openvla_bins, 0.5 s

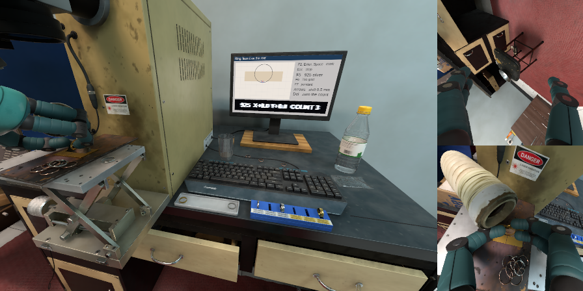R -243 -7 288, 18 27 95, 96 -27 -11, 10, tips 0 -16 130, 12 9 129, -12 14 131. L -258 518 -91, -40 24 88, -26 89 -37, 126, tips 0 75 145, 12 -74 147, -12 -74 147. Base. Head -34 23. Camera 1055, 0 -92 -39

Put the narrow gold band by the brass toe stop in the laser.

128 129 131 128 128 128 22 128 124 130 128 128 128 128 133 130 128 128 128 128 128 128 255 128 128 128 128 128 128 128 128 128 128 128 128 128 128
